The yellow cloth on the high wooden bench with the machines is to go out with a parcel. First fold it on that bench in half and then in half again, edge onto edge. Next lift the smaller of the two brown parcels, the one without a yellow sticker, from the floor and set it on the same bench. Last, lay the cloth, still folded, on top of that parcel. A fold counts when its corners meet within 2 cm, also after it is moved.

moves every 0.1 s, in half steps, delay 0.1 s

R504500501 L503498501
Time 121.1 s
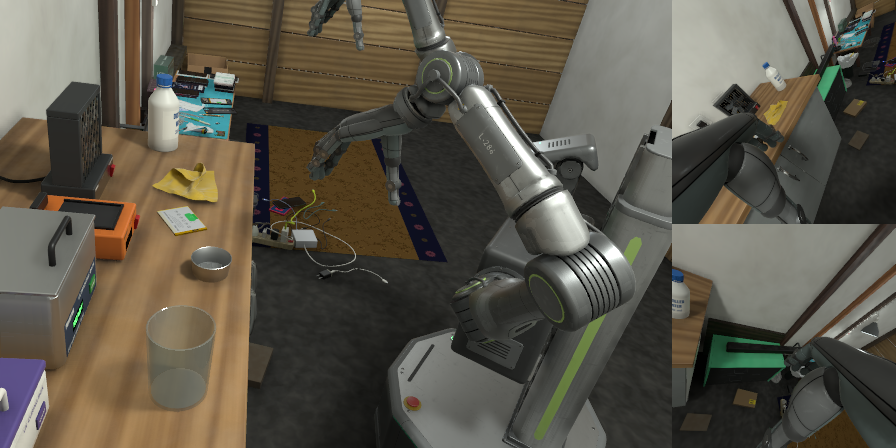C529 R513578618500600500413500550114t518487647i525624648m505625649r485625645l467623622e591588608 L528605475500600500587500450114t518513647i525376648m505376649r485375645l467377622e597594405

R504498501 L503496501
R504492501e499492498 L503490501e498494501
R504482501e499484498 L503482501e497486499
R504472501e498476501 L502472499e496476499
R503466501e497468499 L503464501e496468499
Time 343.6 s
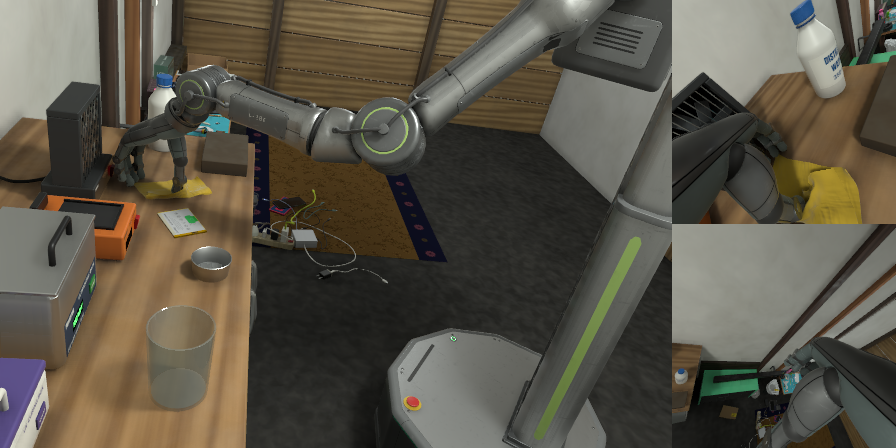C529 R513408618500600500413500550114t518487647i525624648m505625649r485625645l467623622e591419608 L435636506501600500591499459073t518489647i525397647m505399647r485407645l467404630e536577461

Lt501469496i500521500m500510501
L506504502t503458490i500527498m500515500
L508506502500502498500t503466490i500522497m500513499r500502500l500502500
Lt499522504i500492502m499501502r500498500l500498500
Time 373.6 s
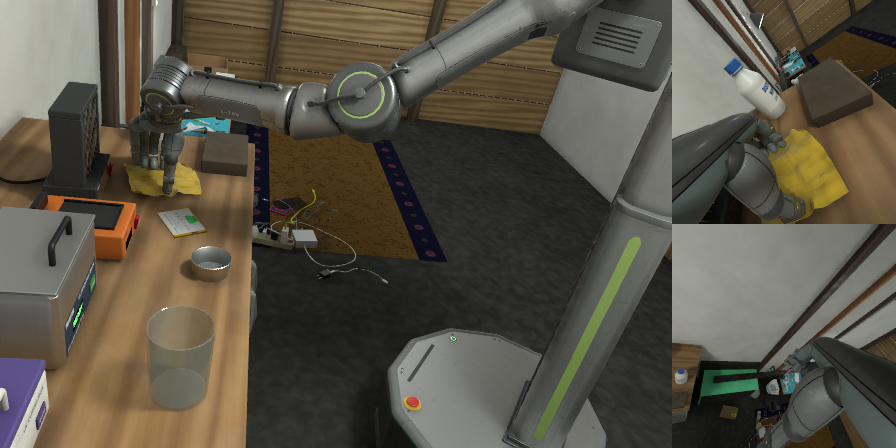C529 R513408618500600500413500550114t518487647i525624648m505625649r485625645l467623622e591419608 L437635513497600498538500407081t518490649i525391650m505391649r485392644l468393630e525567467

Lt500502499m500502500l499500500
Lm500502500r500503500l500502500
Lt500501500i500502500m500503500r500503500l500503500
Lt500502501i500501500m500500501r500500501l500499500
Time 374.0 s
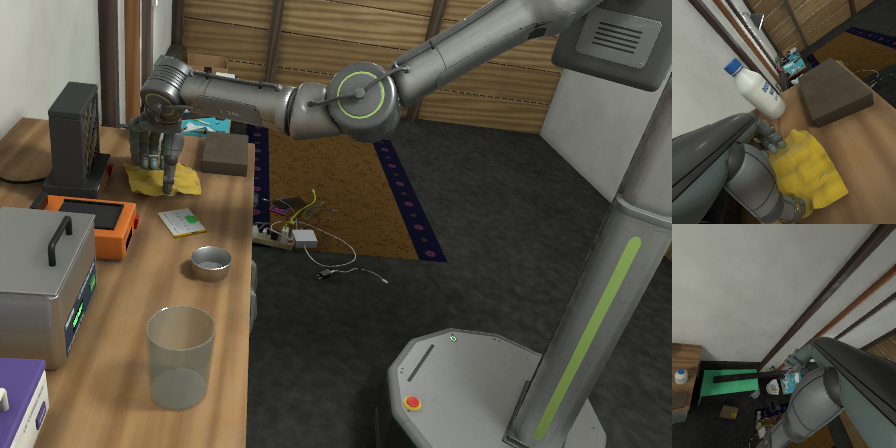C529 R513408618500600500413500550114t518487647i525624648m505625649r485625645l467623622e591419608 L437636513497600499538500407081t518491648i525392650m505393649r485396644l468395630e525567467

Lt500509501i500495500m500494501r500492501l499492498
Lt500515500i500491500m500489500r500486500l500490496
Lt500514499i500490500m500488500r500486499l500489495
Lt500510499m500490500
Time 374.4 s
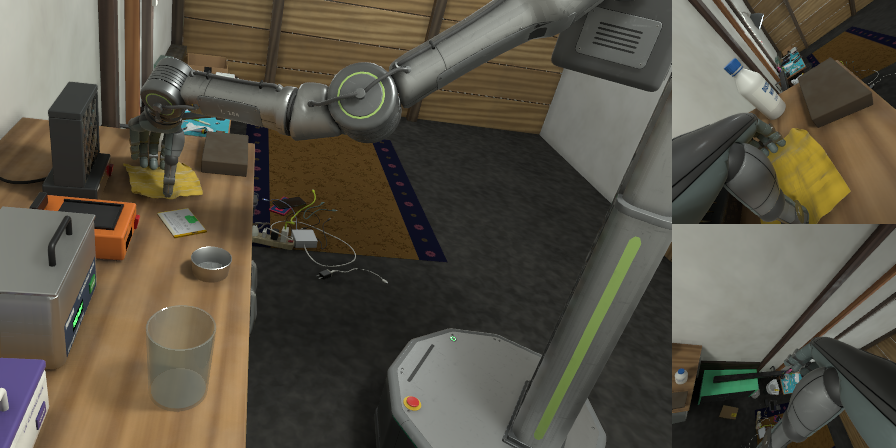C529 R513408618500600500413500550114t518487647i525624648m505625649r485625645l467623622e591419608 L437635513497600499538500407099t518502649i525385650m505387649r485386645l468388628e525567467

Lt500506499i500497499m500493500
Lt500501500m500495500
Li500498499
Lt500495501i500501500m500502500r500503500l499501500
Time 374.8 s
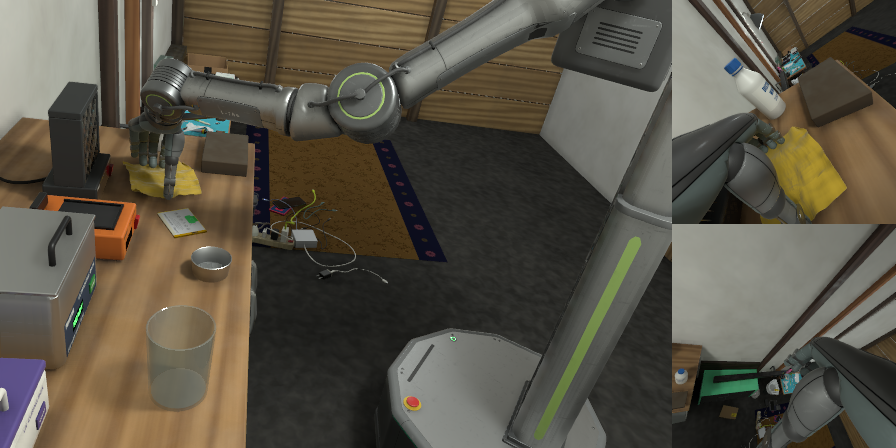C529 R513408618500600500413500550114t518487647i525624648m505625649r485625645l467623622e591419608 L437636513497600499538500407111t518509648i525380649m505379649r485381644l468383625e525567466

Lt500491502i500504501m500504500r500505500l499502501
Lt500489502i500506502m500505501
Lt500492501i500504501r500503500l499499500
Lt501497500i500502500
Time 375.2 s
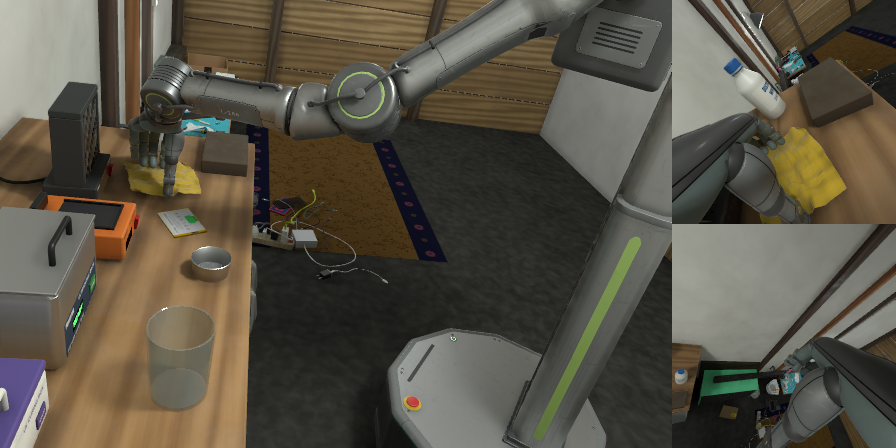C529 R513408618500600500413500550114t518487647i525624648m505625649r485625645l467623622e591419608 L437635513497600498538500407101t517502650i525383650m505382649r485385644l467387627e525567467

L506502498t501502500i500499500
Lt500503499i500499500r500502500l500501500
Lt500503499
hold
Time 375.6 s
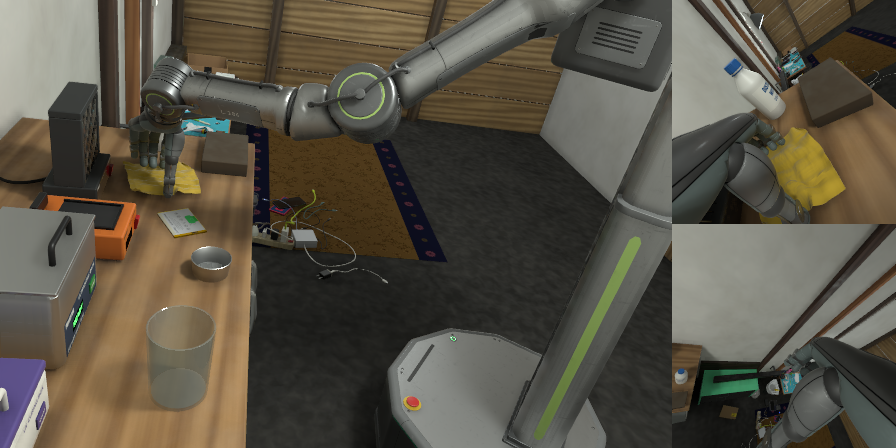C529 R513408618500600500413500550114t518487647i525624648m505625649r485625645l467623622e591419608 L437635513497600499538500407101t518502649i525383650m504383649r485387644l467387627e525567466

Lt500502500
L504498498t500502500
L504490498i500499500
L504472498
L504448500t500503499i500498499m500498499r500493500l500494498
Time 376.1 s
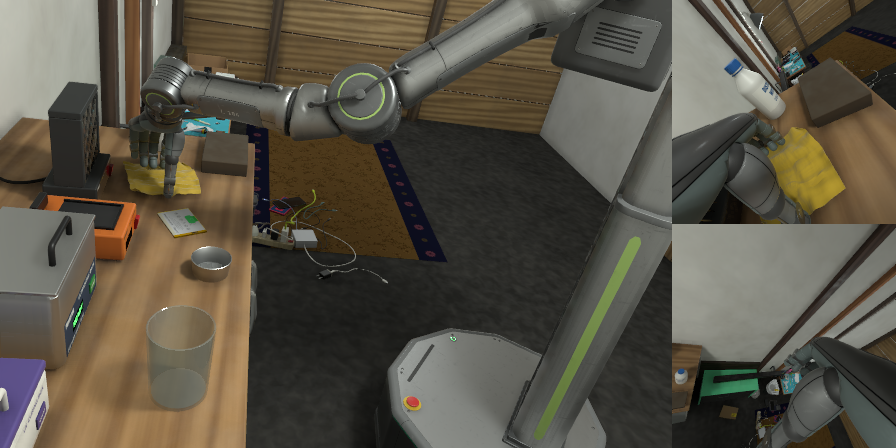C529 R513408618500600500413500550114t518487647i525624648m505625649r485625645l467623622e591419608 L437635512497600498538500407103t518505649i525383650m504384650r485388644l467387627e525567466

L504440502
L504456500
L504478500m500499500
hold
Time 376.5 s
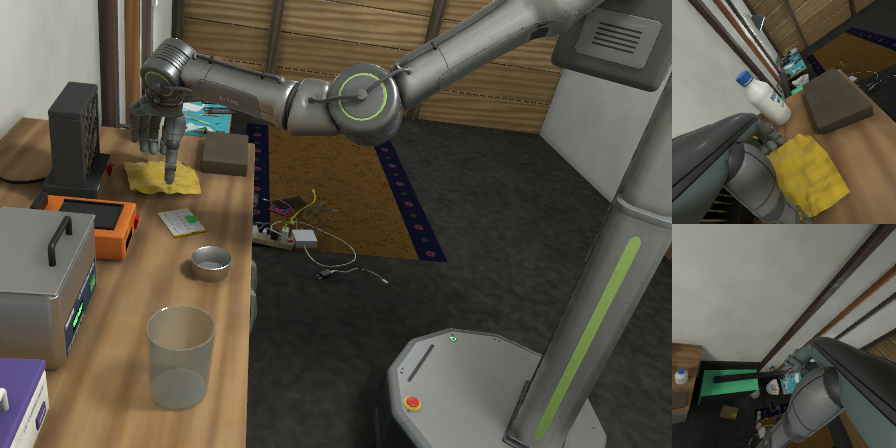C529 R513408618500600500413500550114t518487647i525624648m505625649r485625645l467623622e591419608 L437627512497600498538499407108t517507648i525381649m504382649r485381644l467381625e525567463

hold
L496484492t500497500i500503500m500503500r500503500l500499499
L491468480502498498500t500494500i500506500m500506500r500506500l500501501
L483452467502496498500t500491500i500509500m500509500r500509500l500504502
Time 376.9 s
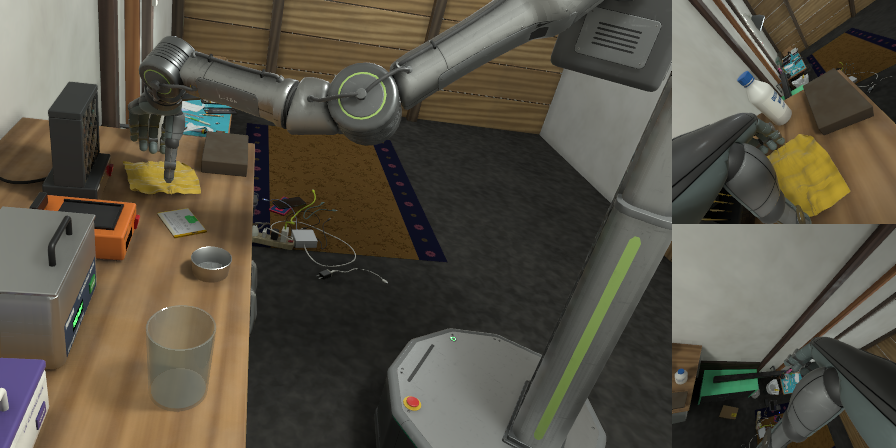C529 R513409618500600500413500550114t518487647i525624648m505625649r485625645l467623622e591419608 L437626512498600498538499407105t518506648i525383649m504383649r485383644l467381624e525566463

L481446461504494496500t500490500i500510500m500510500r500510500
L481450463t500489500i500510500m500511500r500511500l500505502
L485458470502496498500t500489500i500510500m500511500r500511500l500506503
L491472482t500489500i500510500m500511500r500511500l500506503
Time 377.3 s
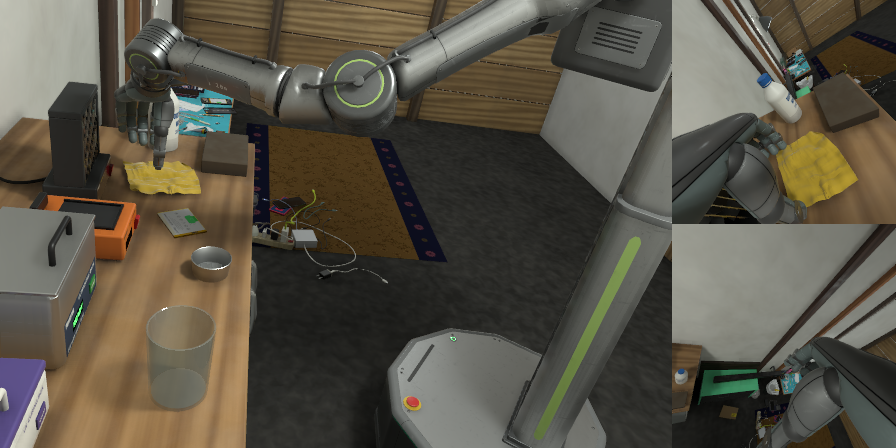C529 R513408618500600500413500550114t518487647i525624648m505625649r485625645l467623622e591419608 L433618506499600500540500409079t518493648i525396649m504396649r485396644l467387627e522562459

Lt500489500i500511500m500511500r500511500l500508503
Lt500490500i500511500m500511500r500511500l500509502
Lt500491500i500511500m500511500r500511500l500509500
Lt500491500i500511500m500510500r500510500l499507499
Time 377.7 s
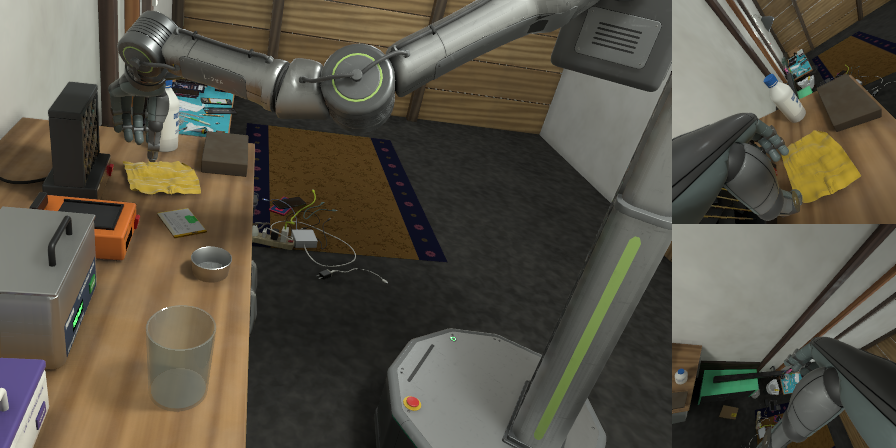C529 R513408618500600500413500550114t518487647i525624648m505625649r485625645l467623622e591419608 L432616504500600500541500409052t518480648i525410649m505410649r486410644l468399632e521559458

Lt500491500i500505500m500505500r500504500
Lt500493500i500504500m500505500r500504500l500505499
L504496500t500498500i500503500l500507500
Lt500501500i501500500m500499500l500510500
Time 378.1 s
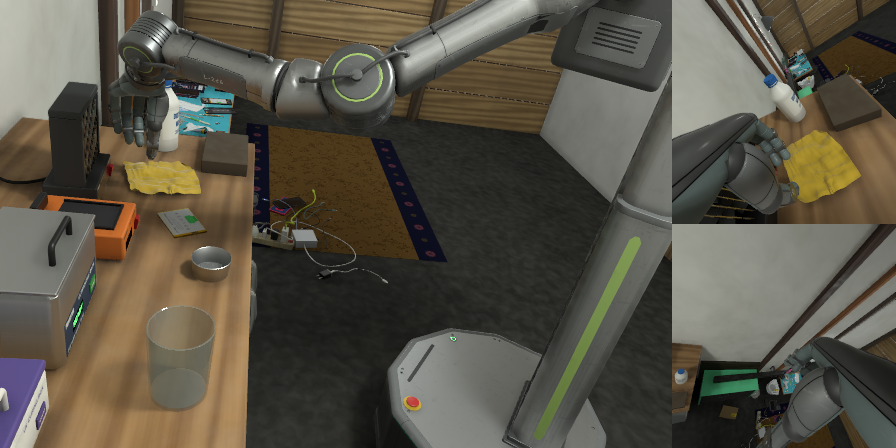C529 R513408618500600500413500550114t518487647i525624648m505625649r485625645l467623622e591419608 L432616504500600500541500409034t518470648i525418649m505419649r486418644l467407630e521559458

Lt501492498i500504499m500502499l500509500
L506498506500504502500t500498500i500501500m500501500l500501500
L510504514502512504500t501494499i500504500m500502500l500501500
L515510526504522508500t501487497i500507499m500504500l500502500
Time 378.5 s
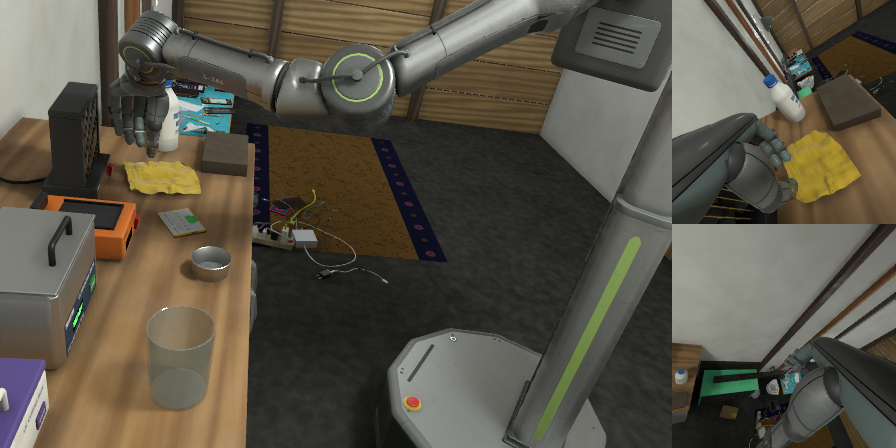C529 R513408618500600500413500550114t518487647i525624648m505625649r485625645l467623622e591419608 L432616504499600500540500408028t518467647i525421649m505420649r486419644l467415630e521559458

L519518535504530510500t500499500i500501500m501500500
L523520541504536512500t499506502i500497501m500499501
L525522545504540514500i500495501
L525524545504542514500m500499500
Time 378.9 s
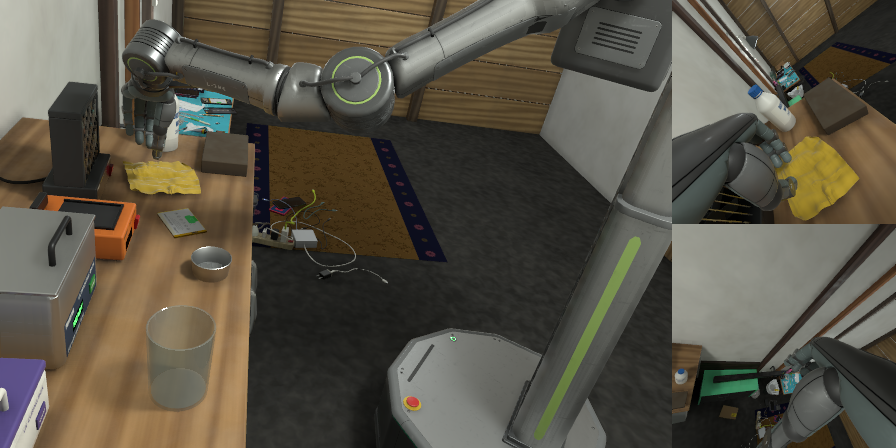C529 R513408618500600500413500550114t518487647i525624648m505625649r485625645l467623622e591419608 L434619510494600503523504403026t518465648i525422649m505421649r486419644l467417630e521561461

L525524545506542514500
L525532545506540512500
L523544541504536512500
L519554533504528510500
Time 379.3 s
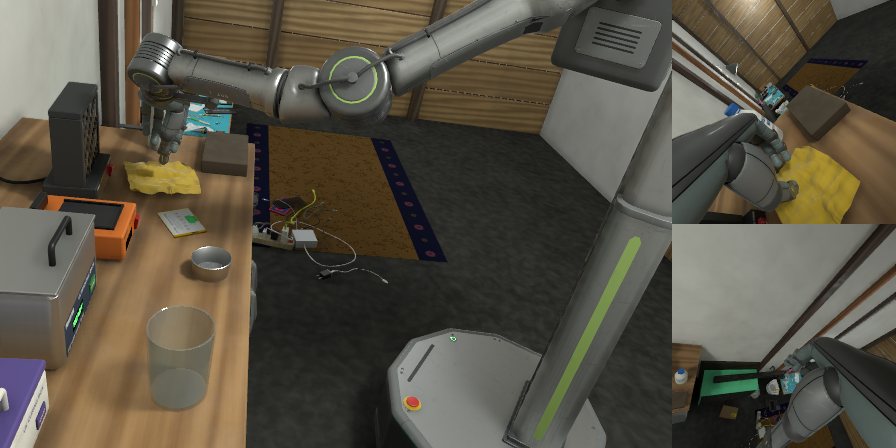C529 R513408618500600500413500550114t518487647i525624648m505625649r485625645l467623622e591419608 L438625518487599508498508400030t518468648i525420649m505420649r486419644l467417630e521562466

L515556522502518506500
L510542512502510504500
L506522506500504502500
hold
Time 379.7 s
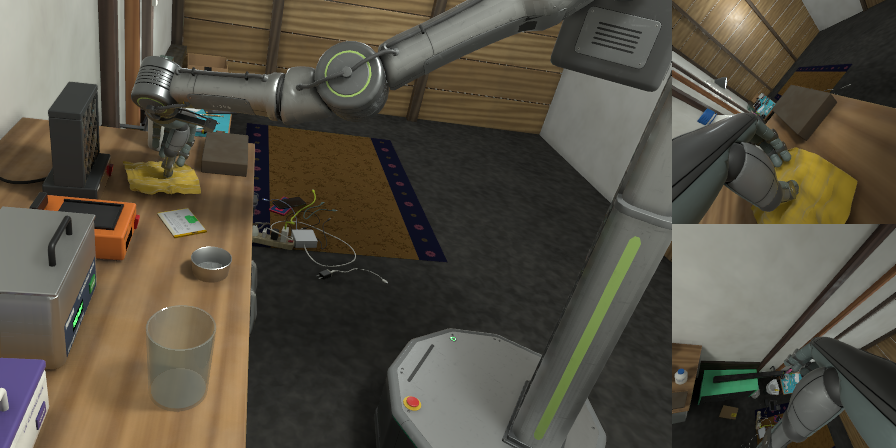C529 R513408618500600500413500550114t518487647i525624648m505625649r485625645l467623622e591419608 L439634522484598511487509401030t518468648i525420649m505420649r486419644l467417630e519562474

L504498500
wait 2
Lt500500499
L506498500
L506500500
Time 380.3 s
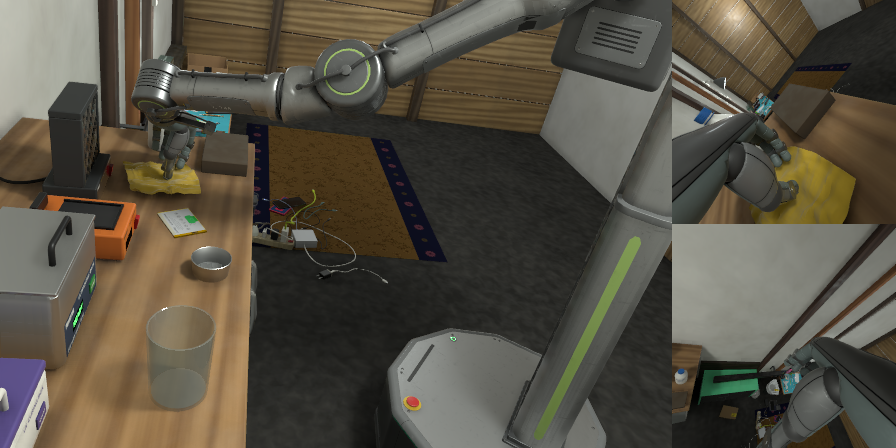C529 R513408618500600500413500550114t518487647i525624648m505625649r485625645l467623622e591419608 L439635522484598511487509401030t518468648i525420649m505420649r486419644l467417630e519561475

L504500500
hold
Lt501501501
hold
hold
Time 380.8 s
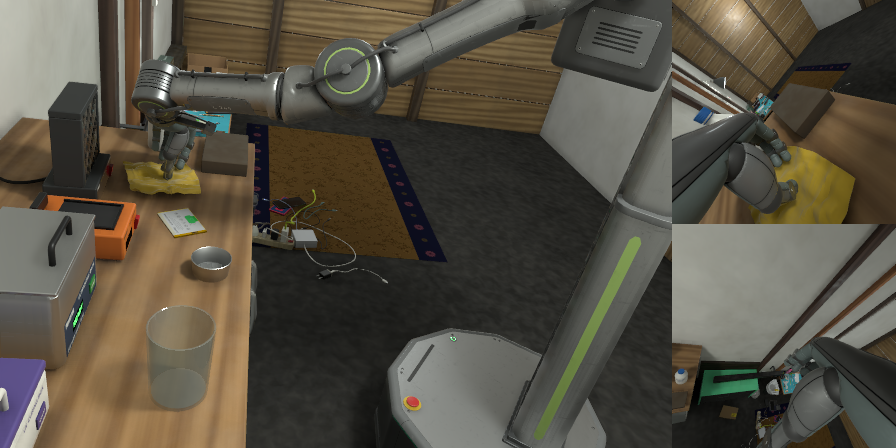C529 R513408618500600500413500550114t518487647i525624648m505625649r485625645l467623622e591419608 L439635522484598511487509401029t518467648i525420649m505420649r486419644l467417630e519561475

Lt500502501
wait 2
L508502502t500506500i500497500m500497500r500497500l500497500
L510502504498500500500t500511500i500493500m500493500r500494500l500493500
L512502504t500516500i500490500m500490500r500491500l500490500
L514502502t501520500i500489500m500489500r500490500l500489500
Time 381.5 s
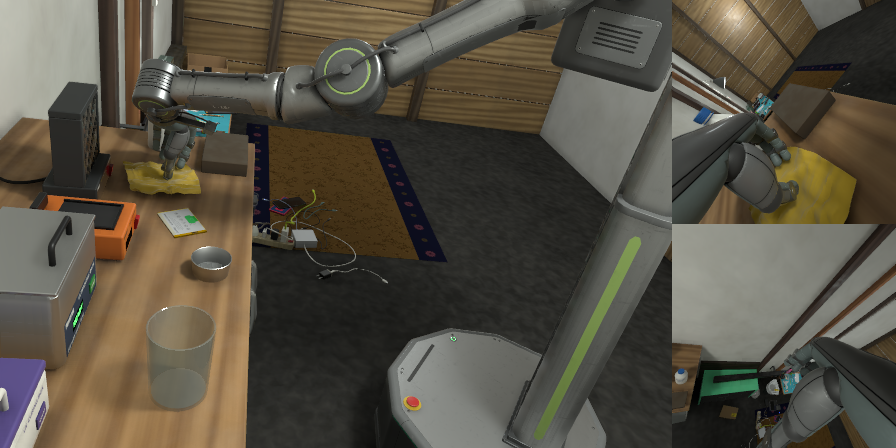C529 R513408618500600500413500550114t518487647i525624648m505625649r485625645l467623622e591419608 L439635522484598510487508401035t518470648i525417649m505417649r486416644l468414630e519561475

L514502502498500502500t501520499i500491500m500491500r500491500l500491500
L514502500496500502500t502516499
L514504500t502511499
L514504502496500500500t502504501i500501500l500501500
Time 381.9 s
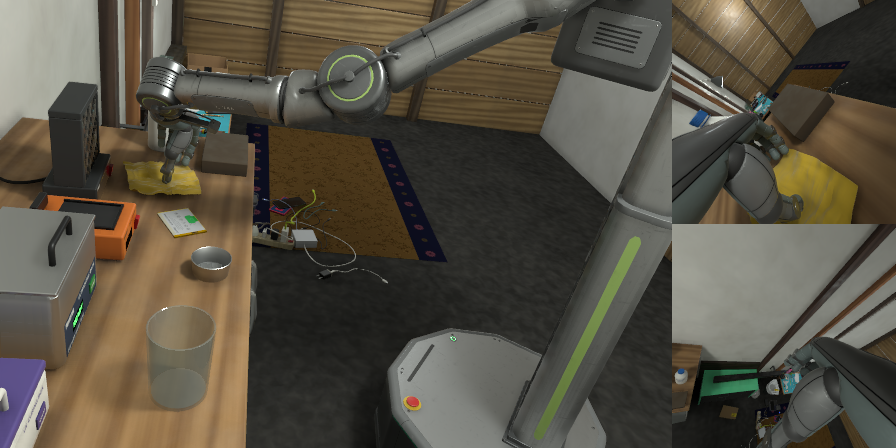C529 R513408618500600500413500550114t518487647i525624648m505625649r485625645l467623622e591419608 L440635523483598508487506401066t517489647i525405649m505405649r485405644l468402630e521564474

L514502502t501489501i500505500m500502500r500504500l500504500
L514504502496500500500t502475499i500511499m500506499r500506500l500506500
L514504502t504462495i500516497m500509498
L514504502498500500500t502500500i500494500m500497500r500496500l500496500
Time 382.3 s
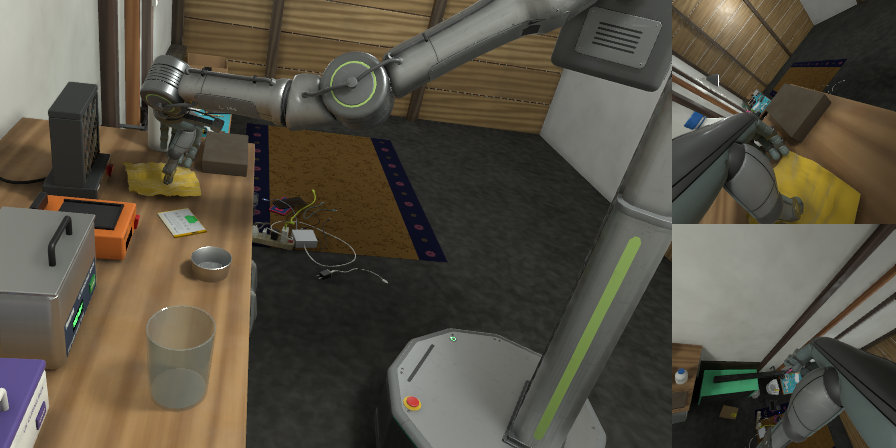C529 R513408618500600500413500550114t518487647i525624648m505625649r485625645l467623622e591419608 L442635523483598506487503401058t516484648i525411649m505407649r486408644l468406630e522565473

L510502500498500500500t501514502i500488501m500494501
L508502498i500483502
Lt500514502i500490501
Lt501511500
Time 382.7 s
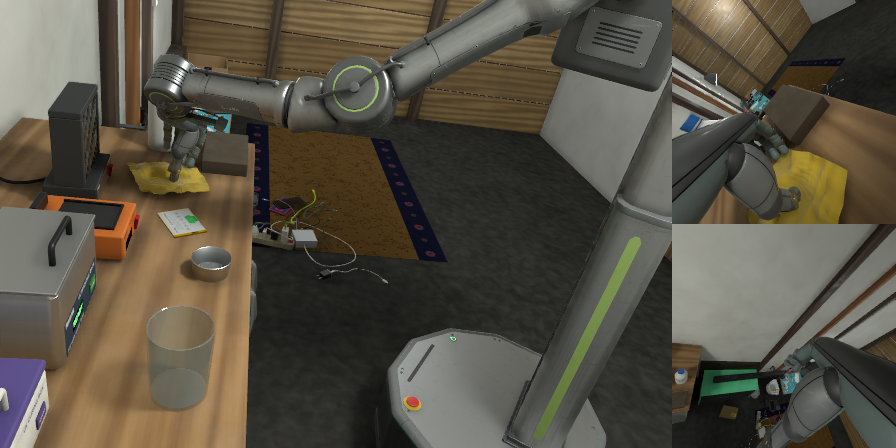C529 R513408618500600500413500550114t518487647i525624648m505625649r485625645l467623622e591419608 L443635523483598504486502401056t517479648i525405649m505405649r485404644l468402630e523567473

Lt502510500
Lt502508500
Li501500499
Lt502504500i501501499
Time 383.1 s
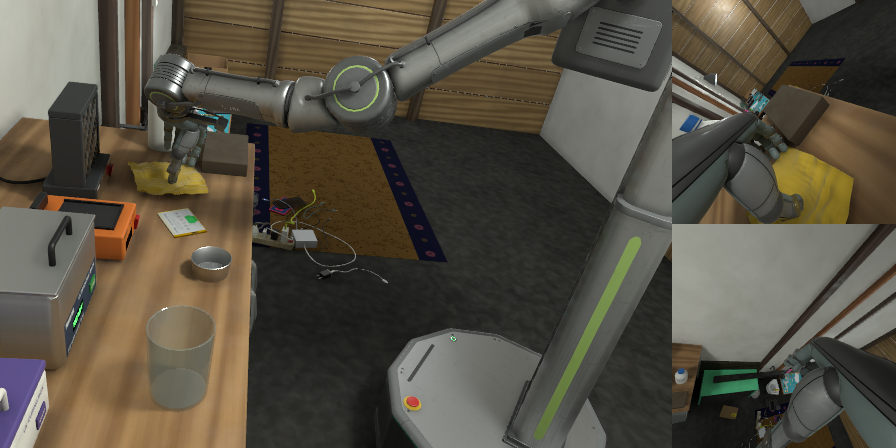C529 R513408618500600500413500550114t518487647i525624648m505625649r485625645l467623622e591419608 L443635523483598504486502401066t517486648i525401650m505405649r485404644l468402630e523567473

hold
L504498496t502503500i500503500
L504486496t502502501
L502462494t503501501i499504501
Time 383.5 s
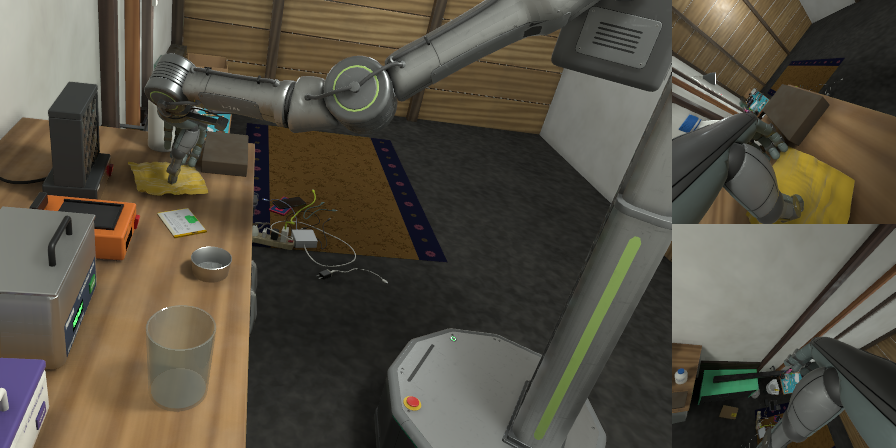C529 R513408618500600500413500550114t518487647i525624648m505625649r485625645l467623622e591419608 L443635523483598504486502401066t517487648i525402649m505405649r485404644l468402630e523567473

L500440494t501498500
L502446496t499496500i500501500
L504468498t499496500
Lt499497500
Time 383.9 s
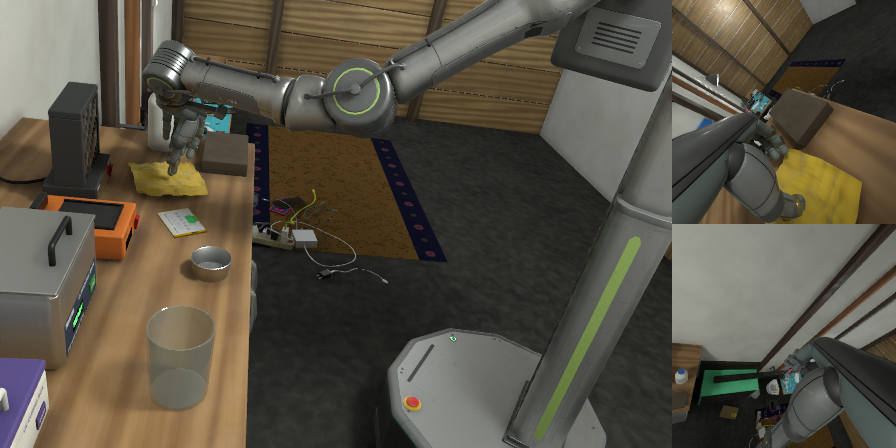C529 R513408618500600500413500550114t518487647i525624648m505625649r485625645l467623622e591419608 L443628522483598504487502401064t519487648i525405649m505405649r485404644l468402630e523566469

hold
hold
hold
hold
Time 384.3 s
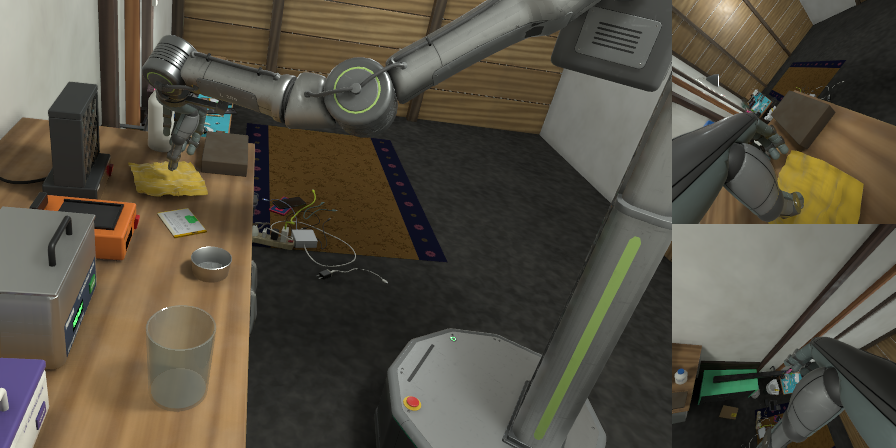C529 R513408618500600500413500550114t518487647i525624648m505625649r485625645l467623622e591419608 L443627522483598504487502401061t518484648i525405649m505405649r485404644l468402630e523566469

hold
L504496498
hold
hold
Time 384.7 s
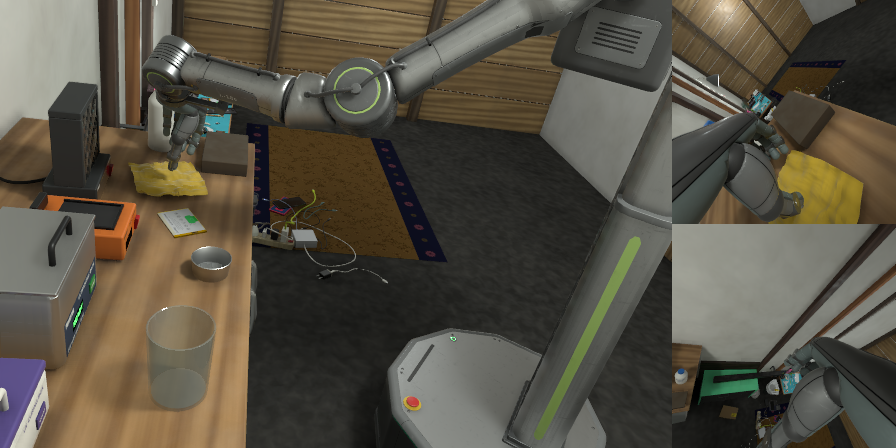C529 R513408618500600500413500550114t518487647i525624648m505625649r485625645l467623622e591419608 L443627522483598504487502401061t518484648i525405649m505405649r485404644l468402630e523566469

hold
L491490480500496502500t500498500i500502500m500501500r500501500l500501500
L479484457498494504500t500495500i500505500m500505500r500505500l500504500
L464478433498490506500t500492500i500508500m500508500r500508500l500507500
L458476421498486506500t500490500i500510500m500510500r500511500l499510500
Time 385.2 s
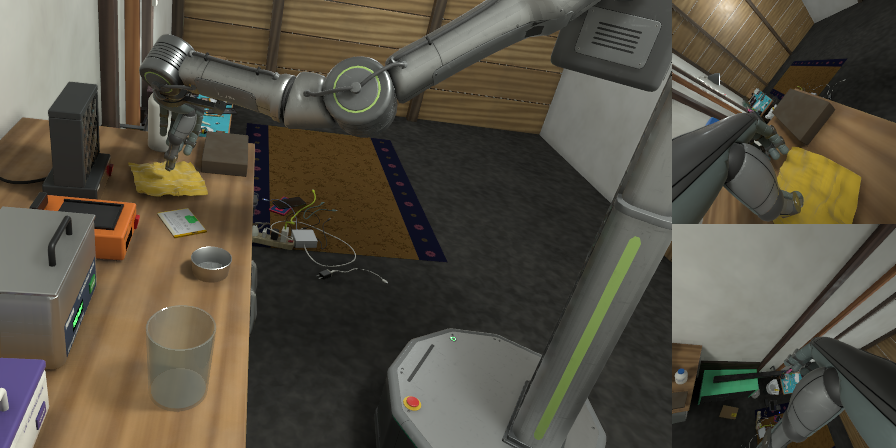C529 R513408618500600500413500550114t518487647i525624648m505625649r485625645l467623622e591419608 L441626519482598504488502401058t518482648i525407649m505406649r485406644l468403630e523565467

L458474423498486506500t499489500i500511500m500511500r500511500l499510500
L468478437498488506500t500496499i500502500m500501500r500505500l500506500
L481484461t501483496i500508498m500504499r500504500l500504500
Lt500499500i500502500m500502500r500501500
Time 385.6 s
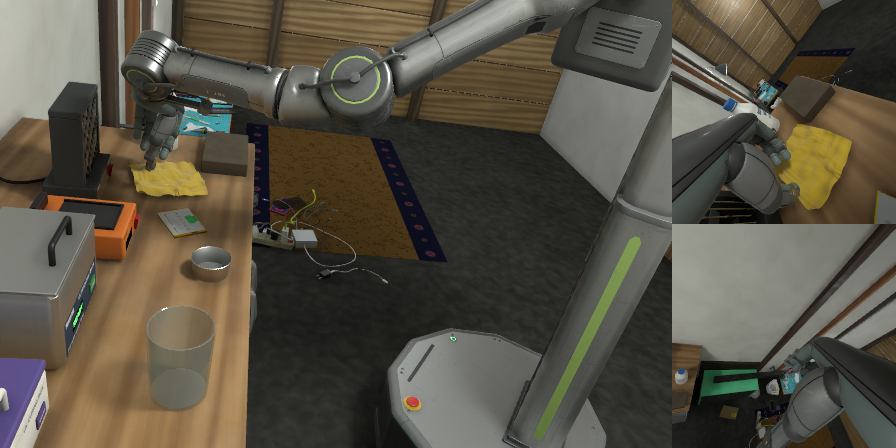C529 R513408618500600500413500550114t518487647i525624648m505625649r485625645l467623622e591419608 L434623506479598501496500400035t518471648i525418649m505417649r485418644l467415630e521561461

Lt500501500i500501500m500501500
Lt501489497i499507499m500504499
Lt500501501i500500501m500501501
Lt500497500i500501500m500501500
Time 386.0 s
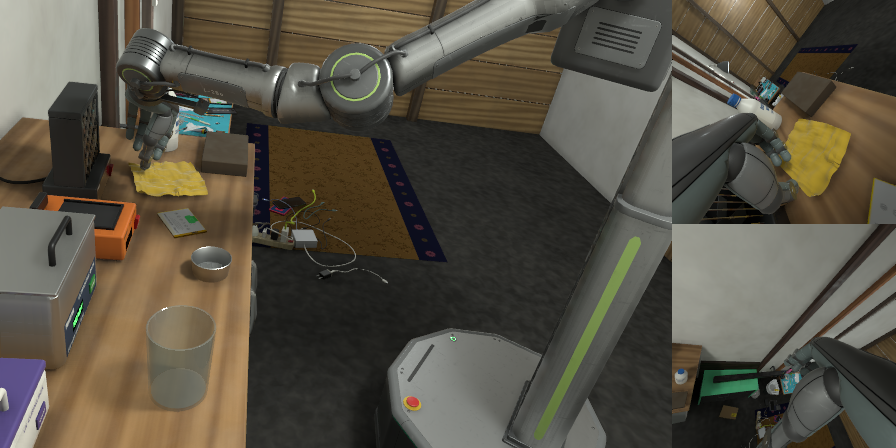C529 R513408618500600500413500550114t518487647i525624648m505625649r485625645l467623622e591419608 L432622504478598501497500400027t518465647i525422648m505419648r486419644l467417630e520560460

L504506504t499508502i500496501m500500501
L502522510498504502500
L500538514
L500550516496506502500
